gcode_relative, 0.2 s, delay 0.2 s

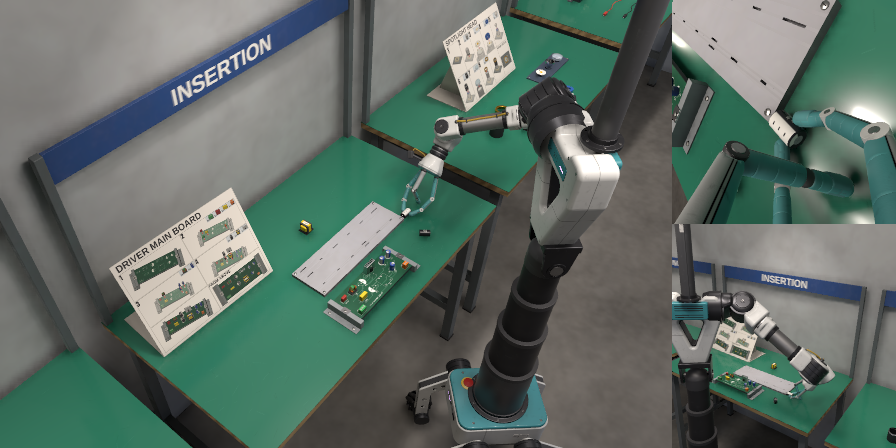R 274 -486 23, 49 52 -70, -48 -50 -71, 45, tips 0 53 154, 16 7 202, -15 6 202. Base. Camera 578 1031 1513, -3 -70 -71, -100 4 0

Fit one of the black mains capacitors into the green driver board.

G91 G1 X2.9 Y4.3 Z22.6 A-1.2 B-1.4 C1.8 S30.1
